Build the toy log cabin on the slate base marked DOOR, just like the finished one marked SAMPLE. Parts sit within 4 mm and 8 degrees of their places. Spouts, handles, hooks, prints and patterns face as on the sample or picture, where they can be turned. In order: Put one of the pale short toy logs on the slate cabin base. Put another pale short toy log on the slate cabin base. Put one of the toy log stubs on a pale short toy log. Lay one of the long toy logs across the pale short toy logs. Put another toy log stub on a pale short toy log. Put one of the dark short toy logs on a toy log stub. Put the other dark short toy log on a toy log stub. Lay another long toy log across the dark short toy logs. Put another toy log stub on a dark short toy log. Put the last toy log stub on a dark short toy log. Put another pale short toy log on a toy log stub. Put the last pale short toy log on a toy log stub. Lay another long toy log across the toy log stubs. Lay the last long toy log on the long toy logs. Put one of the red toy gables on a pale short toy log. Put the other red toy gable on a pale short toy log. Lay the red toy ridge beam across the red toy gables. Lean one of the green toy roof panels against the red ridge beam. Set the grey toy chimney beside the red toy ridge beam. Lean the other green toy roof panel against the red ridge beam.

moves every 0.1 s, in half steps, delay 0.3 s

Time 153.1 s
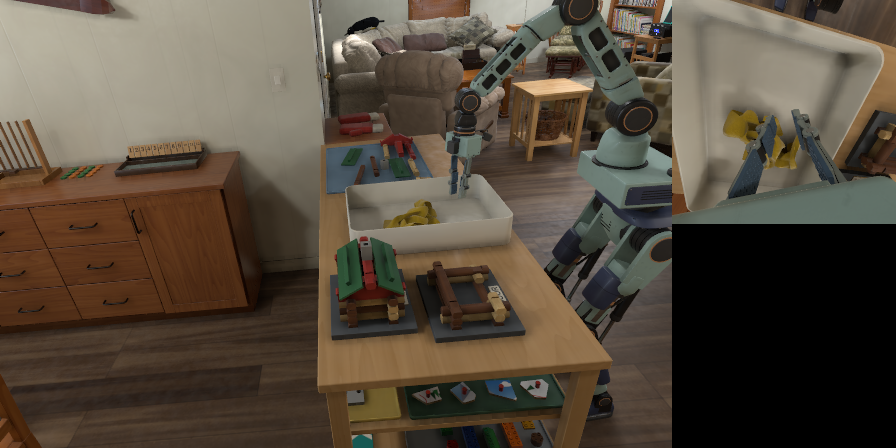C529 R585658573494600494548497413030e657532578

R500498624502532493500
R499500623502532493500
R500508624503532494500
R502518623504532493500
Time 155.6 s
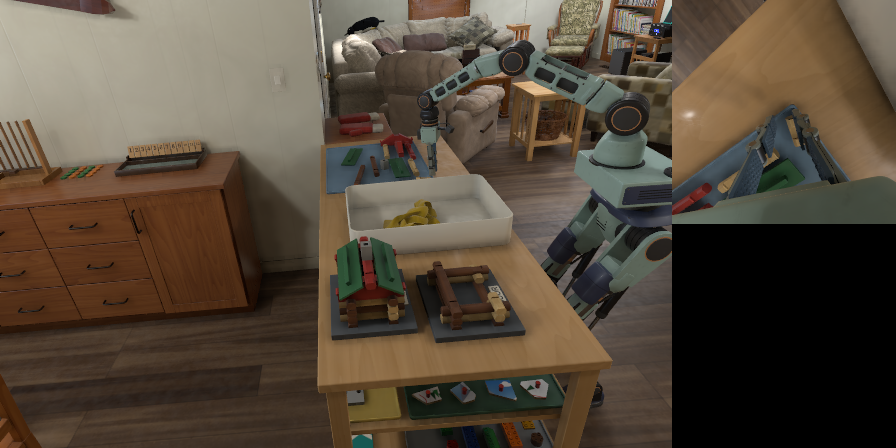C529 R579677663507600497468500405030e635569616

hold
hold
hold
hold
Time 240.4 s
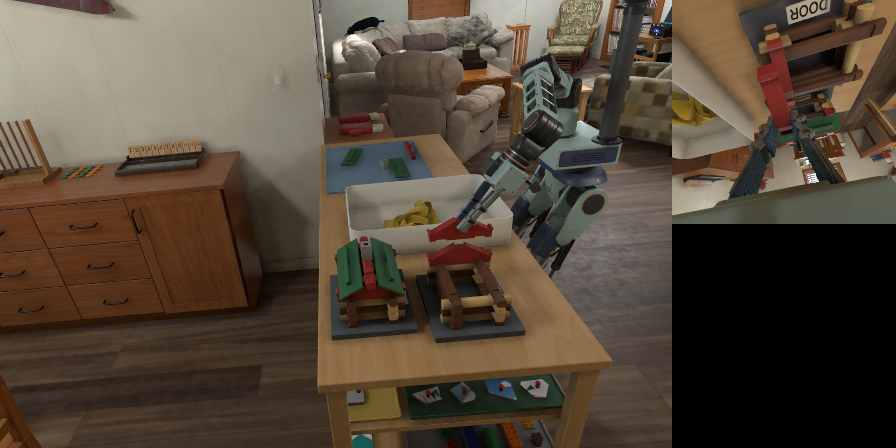C529 R571643493440580496506500400022e641574577

B500503500
B500508500
R501500499501500499500 B500515500
B500521500
B500525500
B500529500
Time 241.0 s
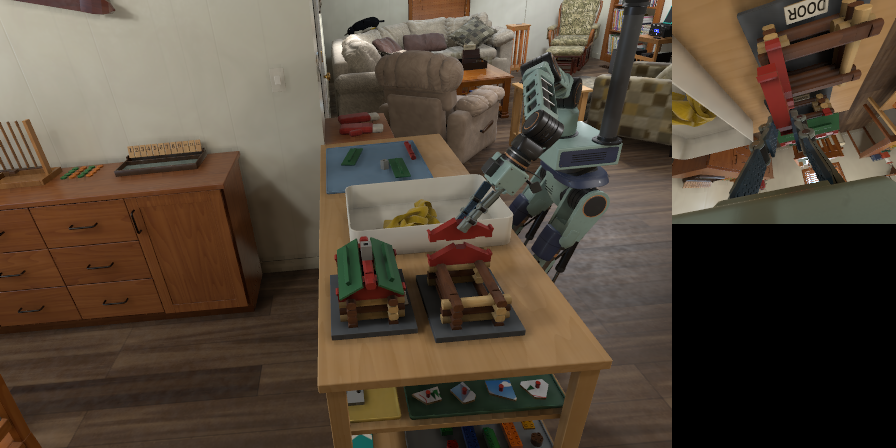C529 R571643491440580496506500400022e641573576

B501532500
R499500499 B501534500
B500535500
B500535500
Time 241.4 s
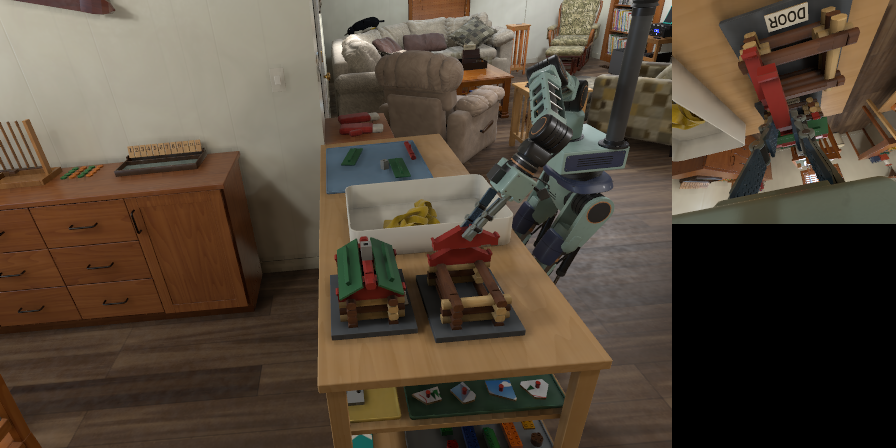C529 R572643481441580497506500400022e642574565

B500533500
B500530500
B500526500
B501522500
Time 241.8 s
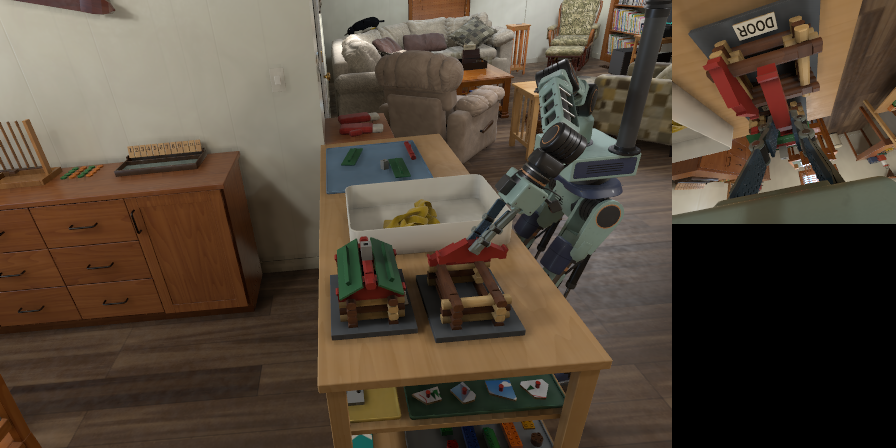C529 R573643465441580497506500400022e642574550

B501517500
B500511500
hold
hold
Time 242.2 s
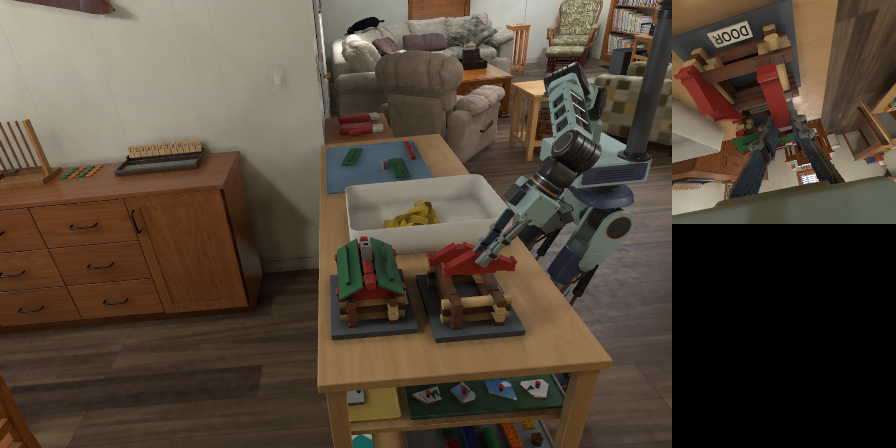C529 R573643453440580497506500400022e643574538

hold
hold
hold
hold
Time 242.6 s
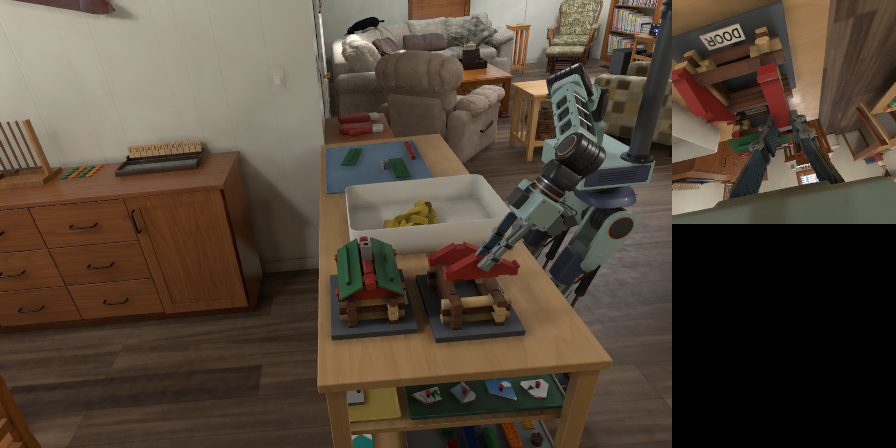C529 R573643450440580497506500400022e643574535

R499520501
R499540501
R497552503
R497552503499500499500
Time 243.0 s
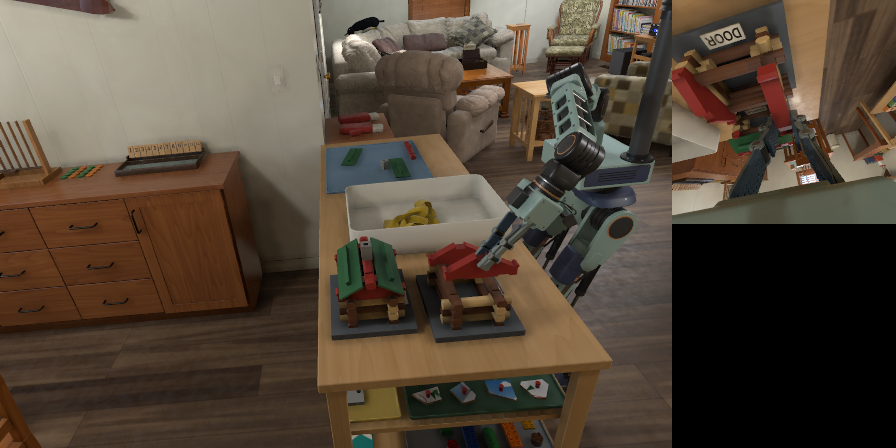C529 R573643451440580497506500400022e643574535

R497542503
R499526501
R501520501
R500520500
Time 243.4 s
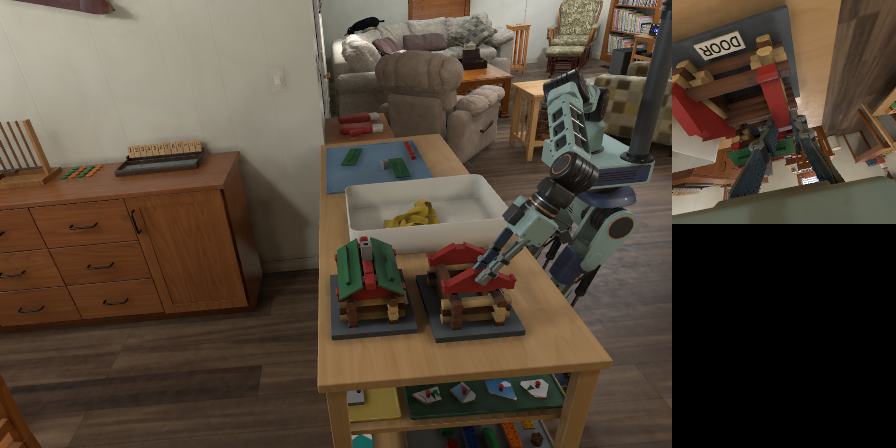C529 R572654451441581496506500400022e641578535

R500516500
R501508499
hold
R500502500
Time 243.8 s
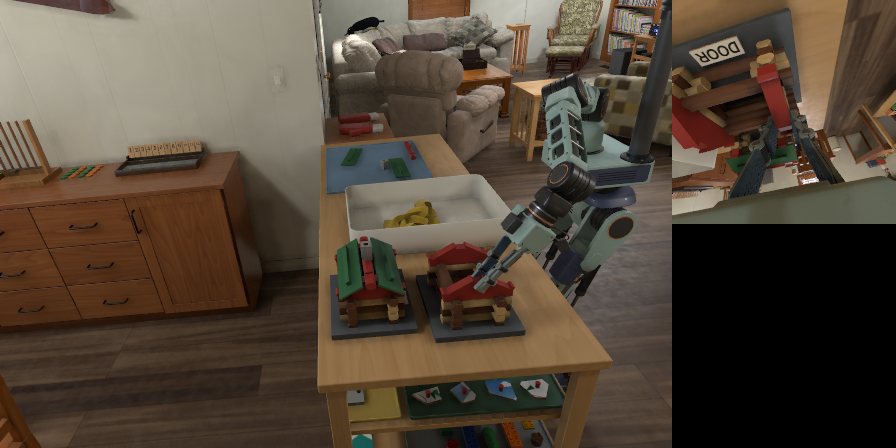C529 R572659451441581496506500400022e641580534

hold
hold
R500502500500500500517
hold
hold
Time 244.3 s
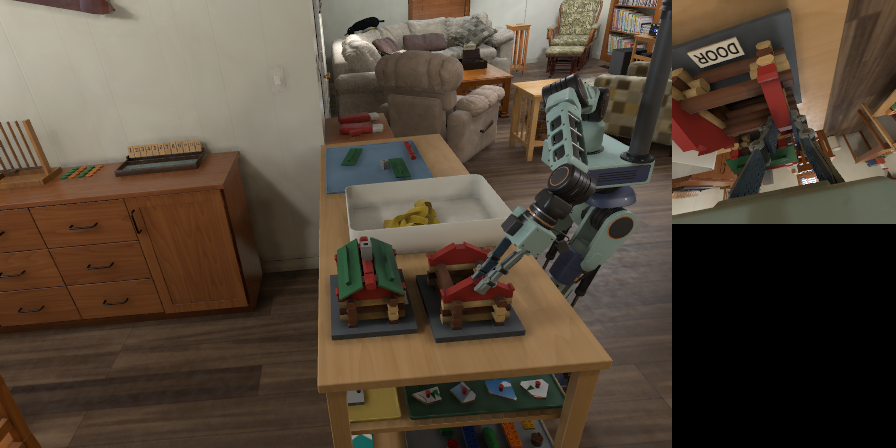C529 R572660451441580496506500400022e641580534

hold
hold
hold
R506492500
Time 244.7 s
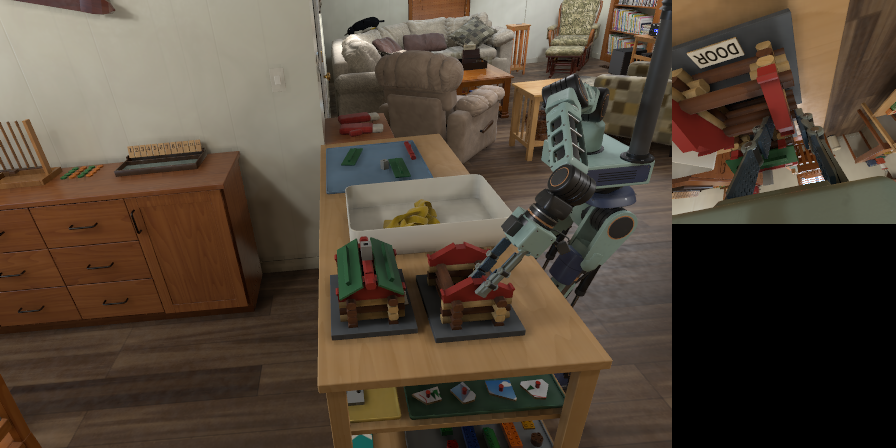C529 R572660451441580496506500400039e641580534

R514480500
R524460502
R532444502
R524426502
R506416500
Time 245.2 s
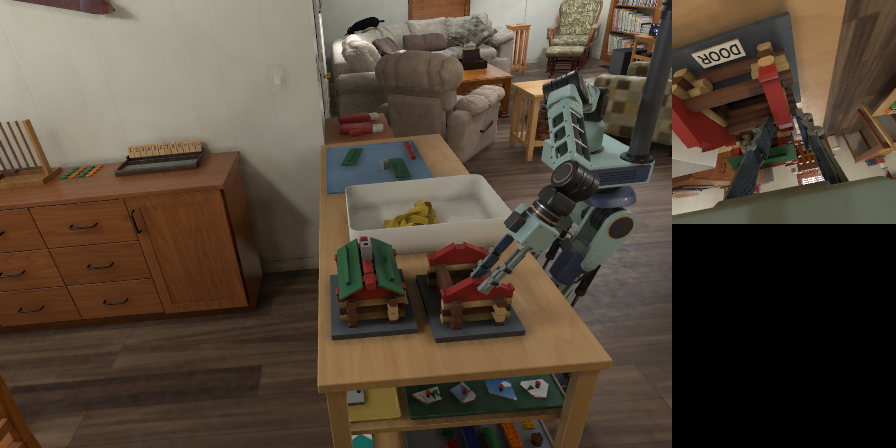C529 R575657451441580496506499400039e641578535

R487412498
R477414500
R477428500
R480442500
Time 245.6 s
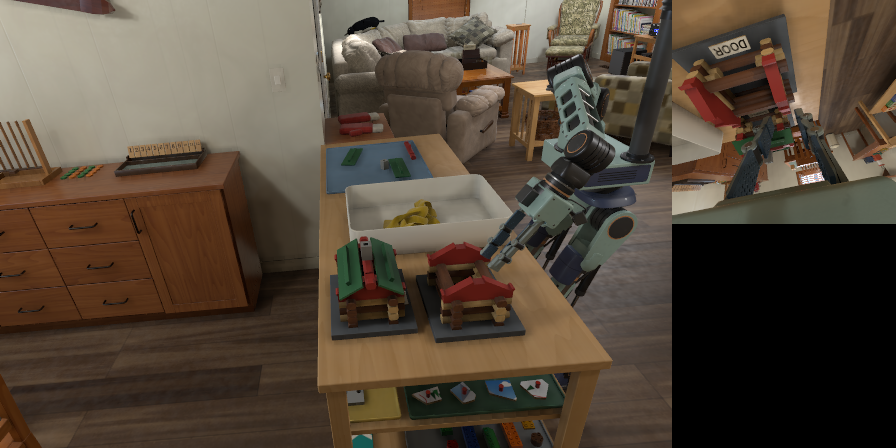C529 R578640451440580496506499400039e643570537

R486460500
R492474500500500500500
R496486498
hold
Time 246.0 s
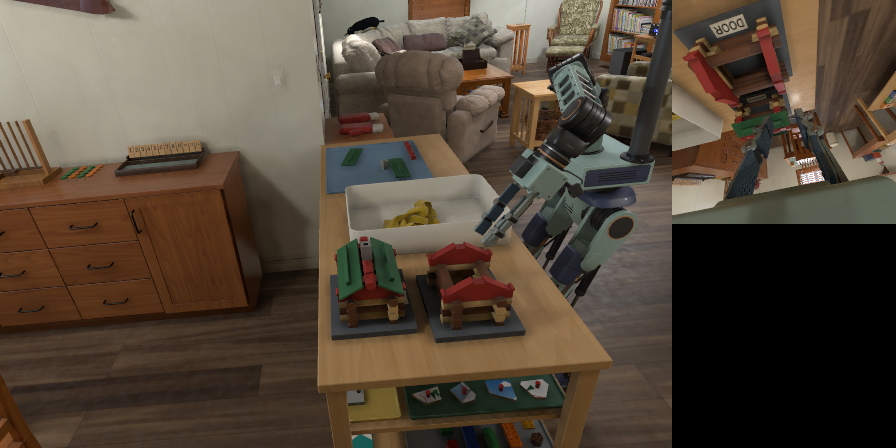C529 R573625451441581496506499400039e644569537

hold
hold
hold
R497498500499502501500
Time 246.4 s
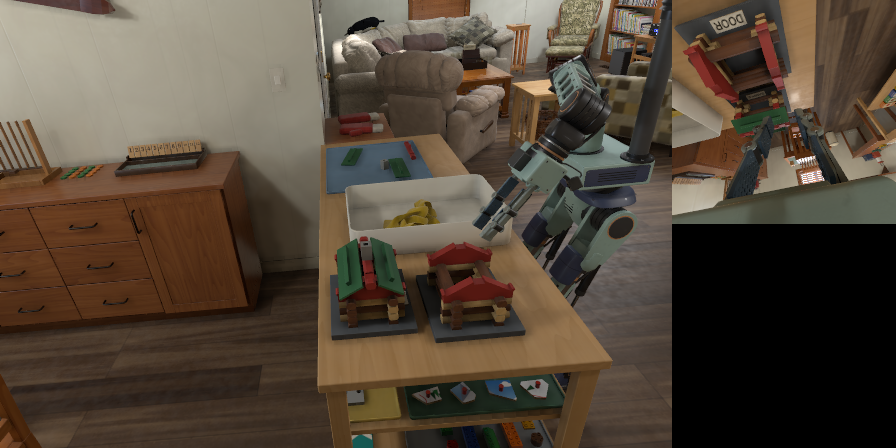C529 R573623451441581496506499400039e645570536

R494496500497504503500
R493494501494506503500
R493492501491508505500
R490488501489512508500
R489484500484512510500e490484513
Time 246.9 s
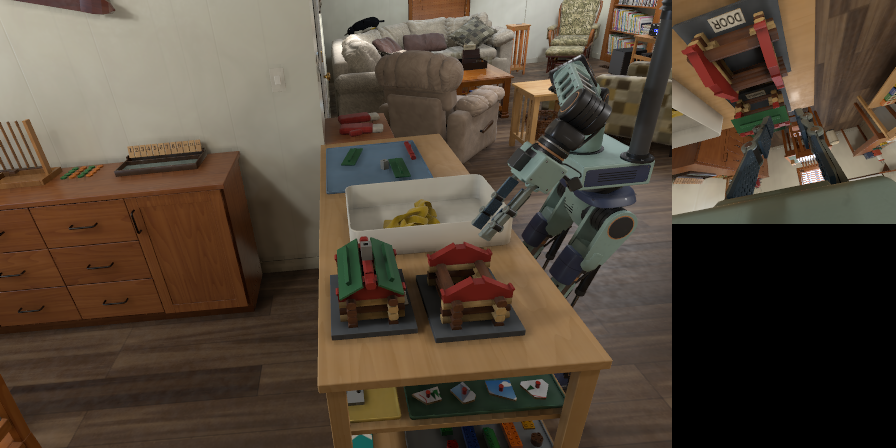C529 R572622451440580496504498400039e645570536

R489482497483512511500e485486520
R487476495479514512500e488484520
R490470490474514514500e491480522
R493466490470512515500e490474524
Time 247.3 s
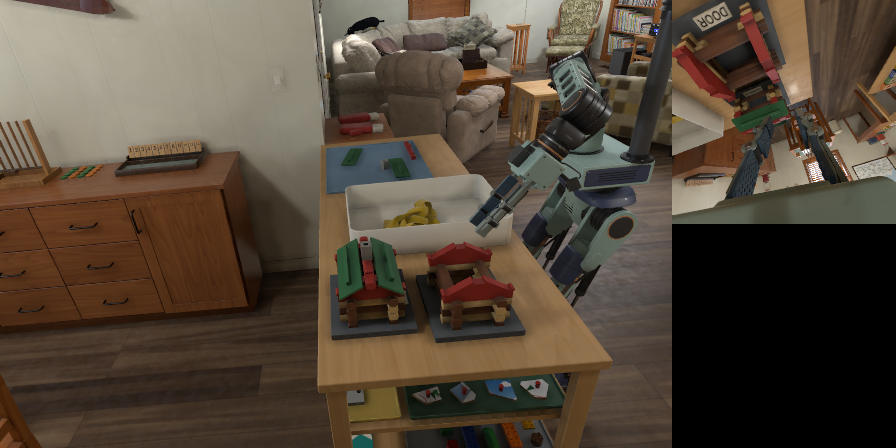C529 R570620451436576494497490401039e644567538

R499462484467510515500e491472528
R505452476462508515500e491472528
R516442456457500516500e498468527
R535436427454486519500e511464523
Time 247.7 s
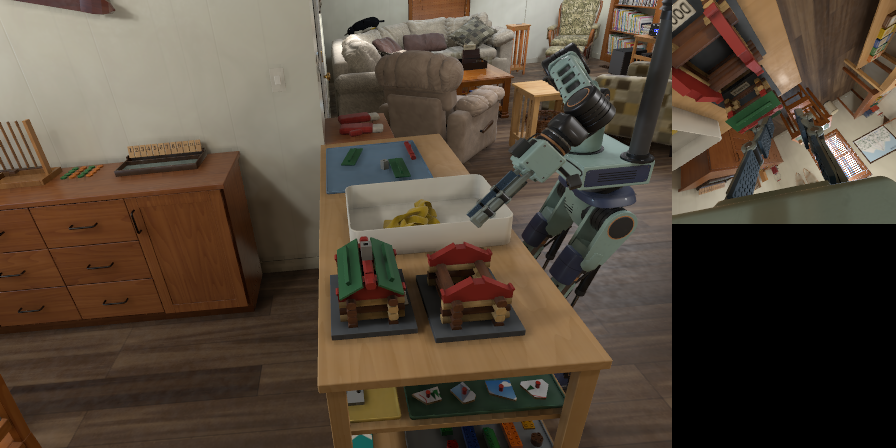C529 R568614449427568487489470405039e642563543

R561438405454470519500e526454519
R585452401460458513500e536450518
R602472413469452505500e539450518
R608492430476448498500e536454521
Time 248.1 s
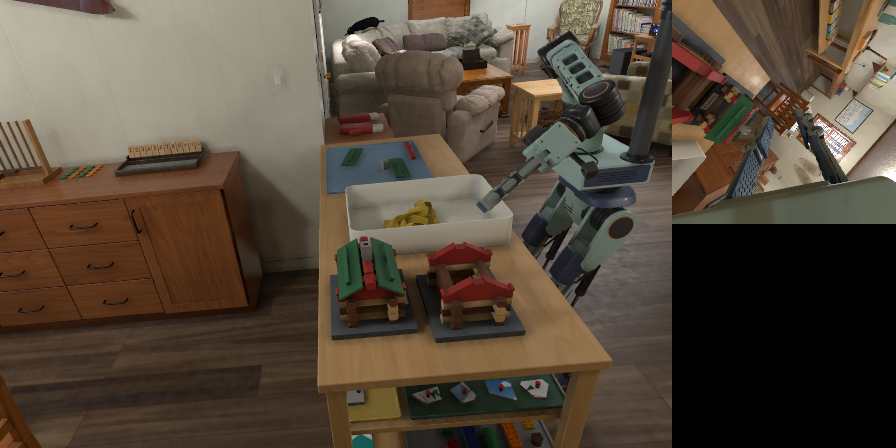C529 R572601439421551467495441419039e642556549

R577512459490448501500e525464523
R534528487505452511500e509476521
R520542503515454510500e504484518
R555548505518454496500e515480513
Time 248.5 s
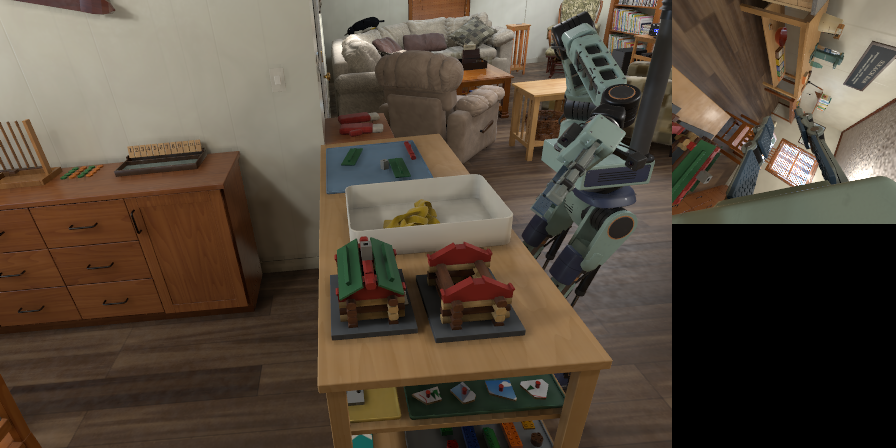C529 R593595421436535432522423440039e650546552

R600544509520458481500
R620544524527466471500e542468509
R611546546533474468500
R593550568540482470500e548470512
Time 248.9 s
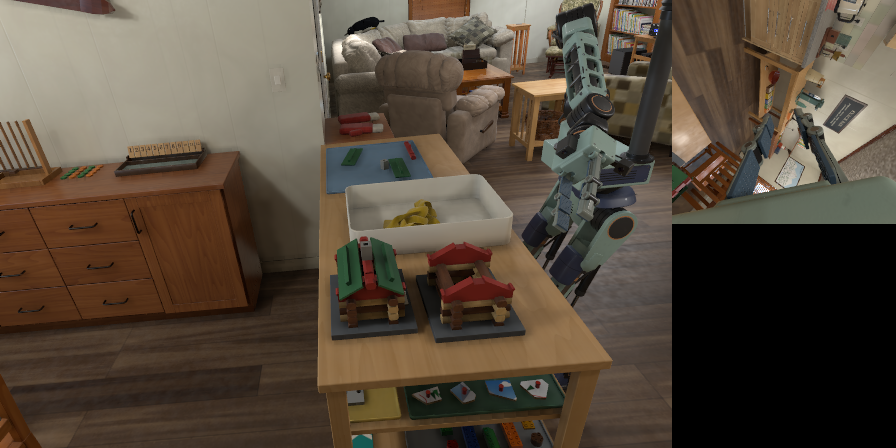C529 R603602420462539416545428447039e652541556

R576548585544488471500e539476515
R559546602547496474500e536478515
R543540611549504478500e535478516
R532530617547508483500
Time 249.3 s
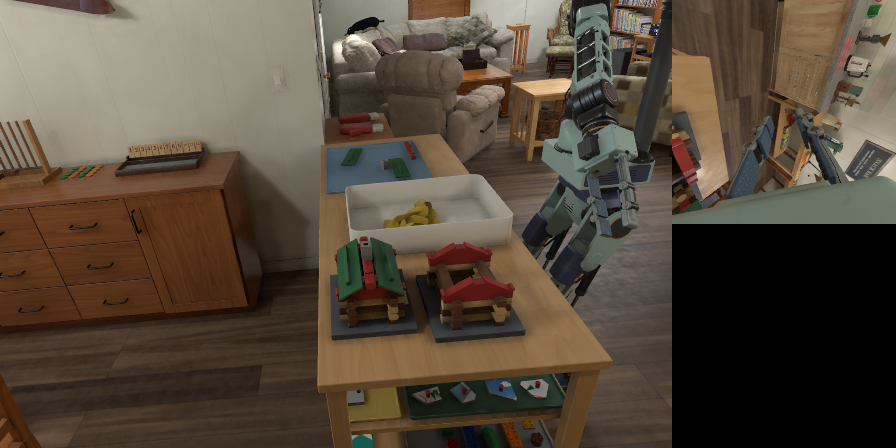C529 R626613430490563423541433439039e661534559

R520522616546512487500
R512514613544516491500
R506508610543518492500
R502504606540518495500
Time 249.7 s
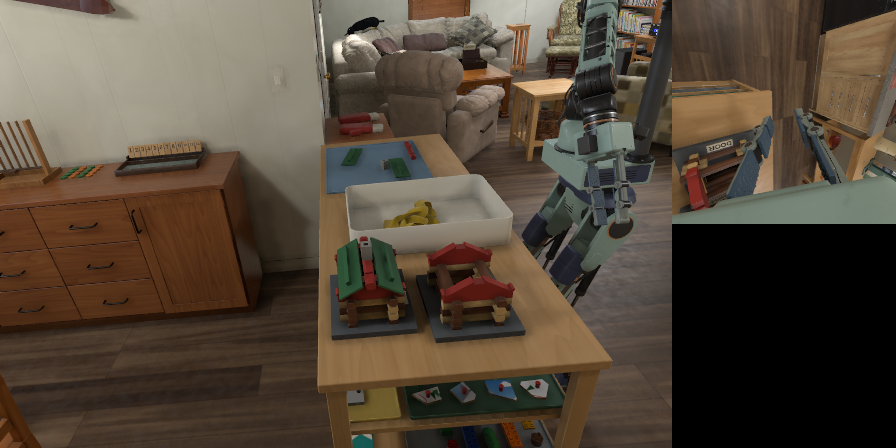C529 R636622454501586450531452418039e668529564

R498500596535516496500
R500498583530516499500
R500498569525514501500
R499496554520510500500
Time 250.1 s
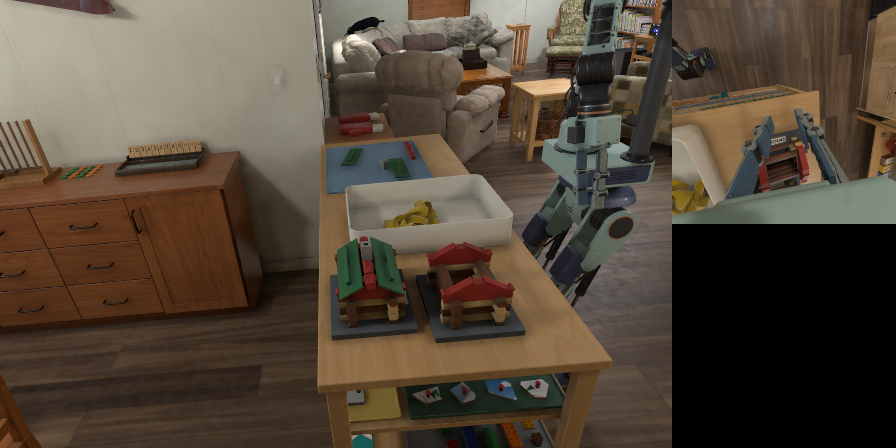C529 R637624479501598478517478404039e674526568

R498498535513508499500
R500500520508504500500
R500500508
R500500500
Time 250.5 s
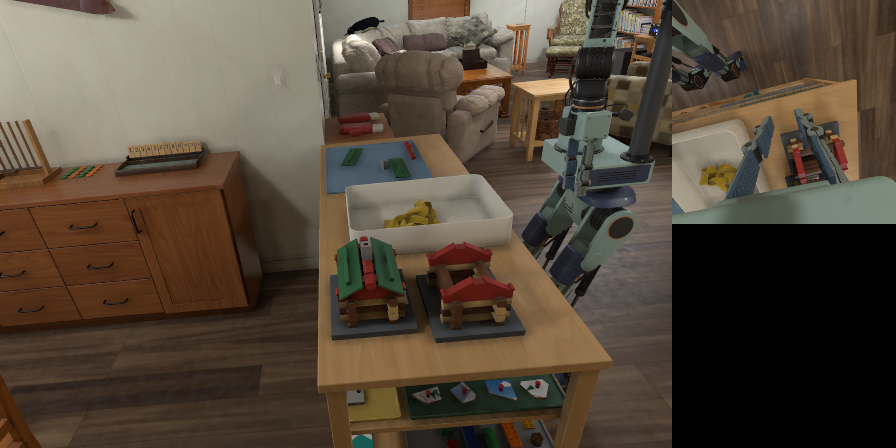C529 R637623495500600496507496400039e676524570

hold
hold
hold
hold
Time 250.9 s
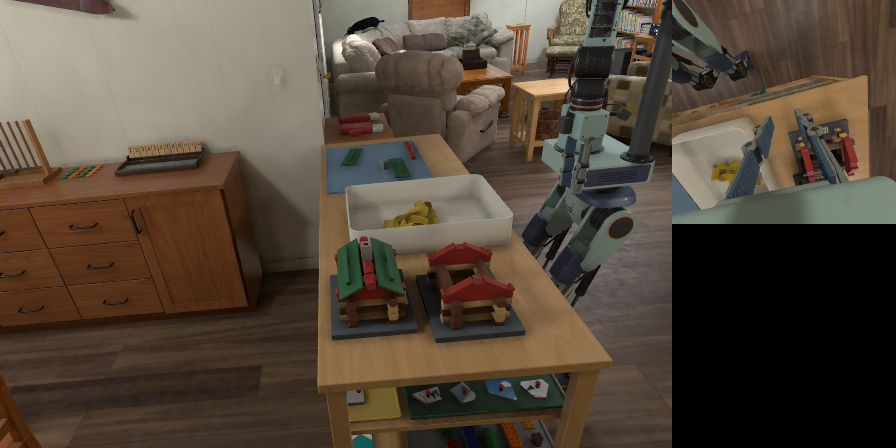C529 R637623497500600500505500400039e676524570

Re487500507
hold
R495500513500502500493
R494500531500506500500e497492523
R486502558501510499500e501488535
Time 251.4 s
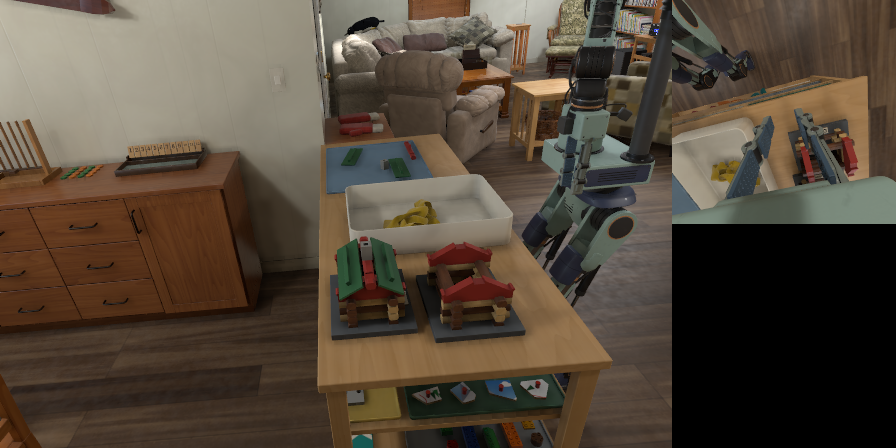C529 R637623497500600500505500400039e675524571

R479502582503514500500
R475504599506518500500
R472504610506520500500
R469508618506522500500
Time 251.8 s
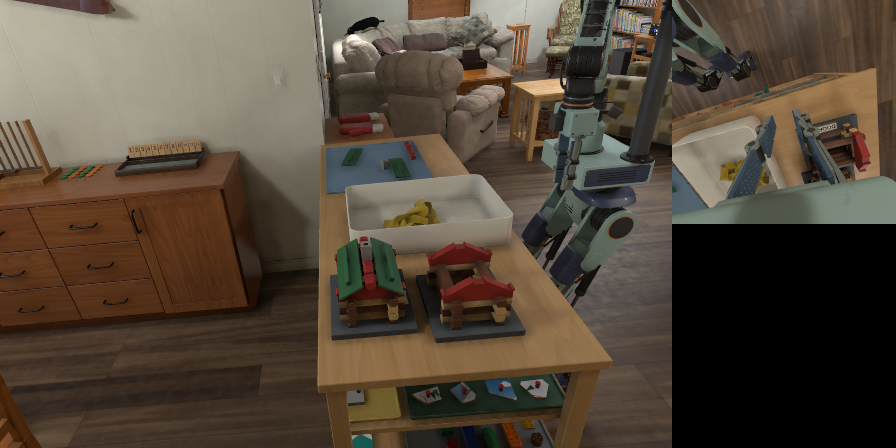C529 R634624506500600501500501400032e674523576

R471512620507520502500
R471518617507520502500
R469522615507522502500
R469524615507522502500
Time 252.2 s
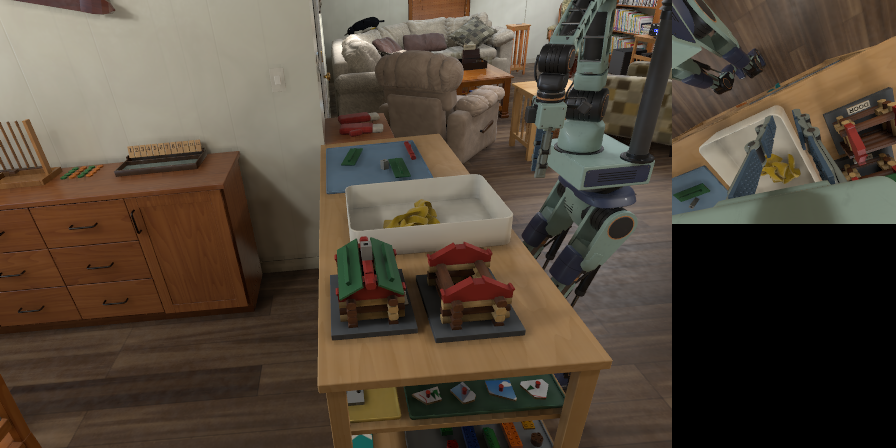C529 R627625531500600504485504401032e679519587

R471522614507520502500
R469522615507520502500
R467524615508520503500
R464524615507520504500
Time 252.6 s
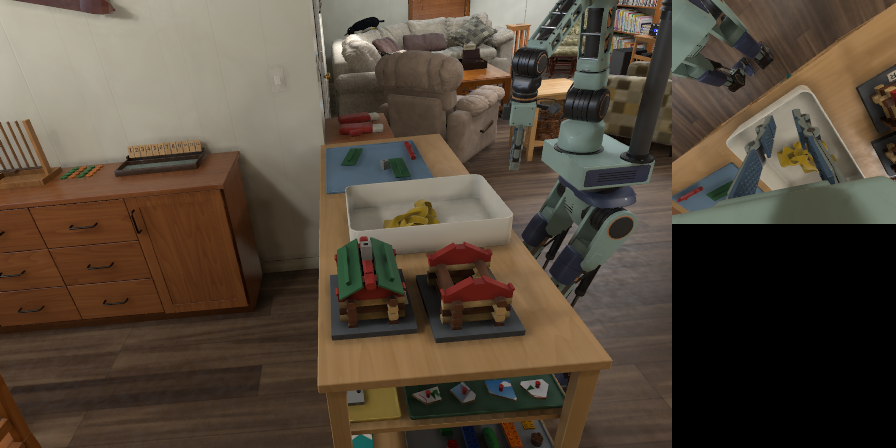C529 R621630556500600508469508405032e682517595

R464522615507520504500
R467522615506520503500
R471524617507520504500
R475524615507520504500
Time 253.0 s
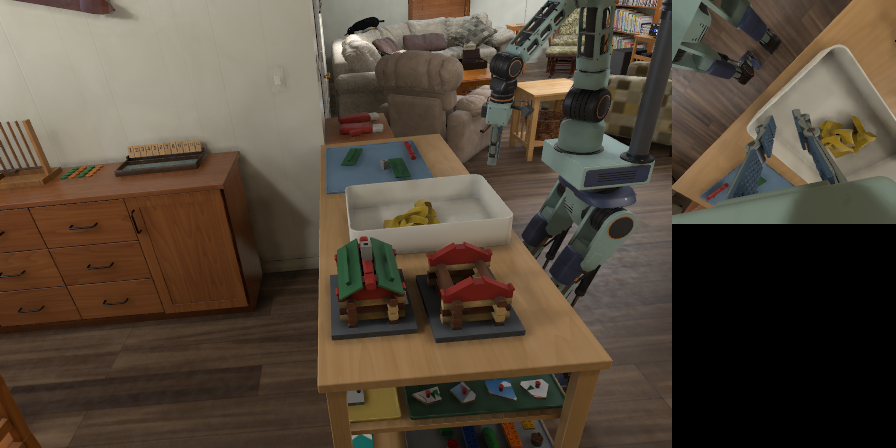C529 R613635581500599512455511411032e682517599

R476522617507522504500
R475522618507522504500
R474522617507520504500
R471524617508520506500
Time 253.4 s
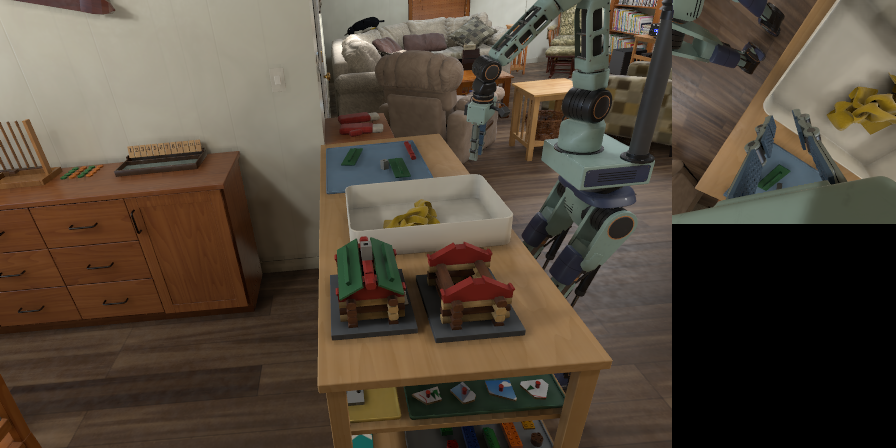C529 R606640606500599516441513420032e677518600

R468524617508520506500
R468522617507520504500
R469522618507520504500
R469524615507520507500
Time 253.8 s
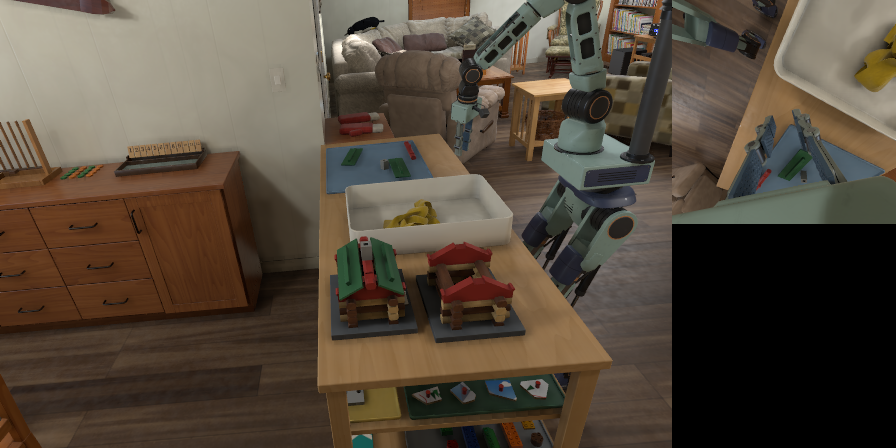C529 R600645632500598520429514431032e667520600

R468524617507520507500
R469522615507520507500
R468522614507518507500
R468522614507518507500
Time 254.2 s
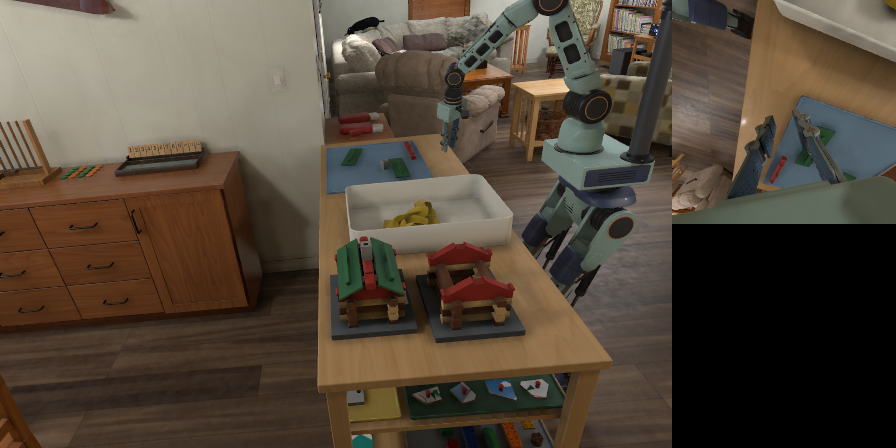C529 R594651657500597524419514444032e653525604

R468524617507520507500
R468524617507520507500
R467524615507520507500
R467524615508520509500
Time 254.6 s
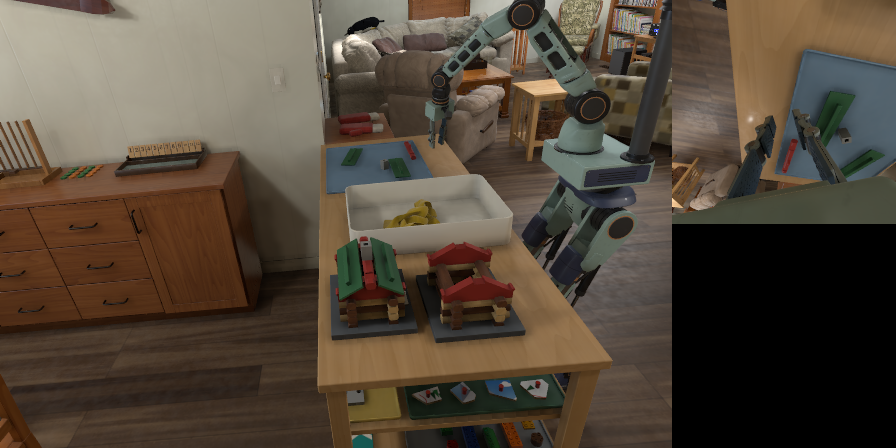C529 R587655683500596528411512457032e639534613

R467526612507518510500
R468530611507518510500
R468536611507518510500
R467540607505518509500
